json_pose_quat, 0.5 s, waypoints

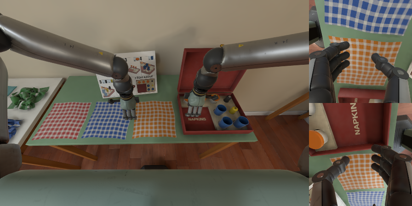R 458 -200 149, 1 0 -100, -100 4 -1, 46, tips 0 -33 145, 23 31 147, 0 31 147, -23 31 147. L 457 130 117, -1 1 -100, 100 2 0, 46, tips 0 33 145, 23 -31 147, 0 -31 146, -23 -31 147. Base. Head 0 54. Camera 128 0 669, 58 0 -81, 0 -100 0
{"right": {"position": [0.458, -0.200, 0.149], "rotation": [0.003, -0.692, 0.722, -0.005], "gripper": 0.046, "thumb": [0.000, -0.033, 0.145], "index": [0.023, 0.031, 0.147], "middle": [0.000, 0.031, 0.147], "ring": [-0.023, 0.031, 0.147]}, "left": {"position": [0.457, 0.130, 0.117], "rotation": [0.004, -0.699, -0.715, 0.000], "gripper": 0.046, "thumb": [0.000, 0.033, 0.145], "index": [0.023, -0.031, 0.147], "middle": [0.000, -0.031, 0.146], "ring": [-0.023, -0.031, 0.147]}, "base": [0.000, 0.000, 0.000], "head": [-0.001, 0.948]}

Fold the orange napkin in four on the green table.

{"right": {"position": [0.482, -0.097, 0.076], "rotation": [0.006, -0.704, 0.710, -0.001], "gripper": 0.047, "middle": [0.000, 0.031, 0.146]}, "left": {"position": [0.476, 0.100, 0.073], "rotation": [0.004, -0.703, -0.711, -0.001], "index": [0.023, -0.031, 0.146], "middle": [0.000, -0.030, 0.146]}}
